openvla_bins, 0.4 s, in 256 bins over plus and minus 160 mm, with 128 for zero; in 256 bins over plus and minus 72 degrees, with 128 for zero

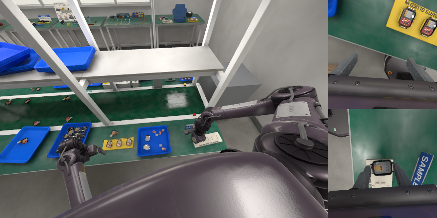R 220 211 781, 0 59 81, -29 -77 56, 51. L -430 295 673, 0 59 81, 94 -28 21, 110. Base. Camera 825, 0 -59 -81

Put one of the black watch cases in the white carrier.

149 135 138 128 132 132 109 128 128 128 128 128 128 255 128 128 128
